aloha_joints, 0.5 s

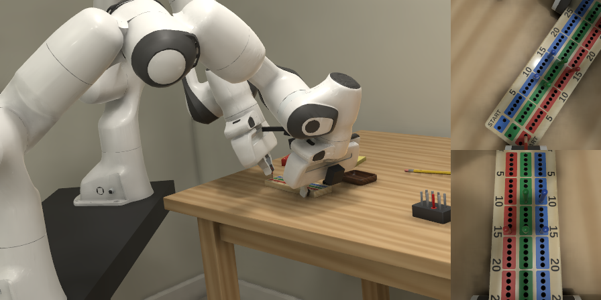R joints 5 52 34 90 -2 50 -105, 600 57 15, -30 31 -90, 71 70 0, 55. L joints 21 14 -4 146 -68 2 75, 484 150 44, 34 -6 -94, -18 -98 0, 3. Camera 678 -1610 501, -16 96 -22, 98 14 -11
[0.374, 0.236, -0.069, 2.547, -1.191, 0.029, 1.315, 0.04, 0.092, 0.911, 0.585, 1.569, -0.027, 0.876, -1.825, 0.69]

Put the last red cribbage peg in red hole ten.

[0.282, 0.181, 0.081, 2.555, -0.885, 0.097, 1.049, 0.00, 0.092, 0.924, 0.583, 1.576, -0.028, 0.862, -1.830, 0.56]
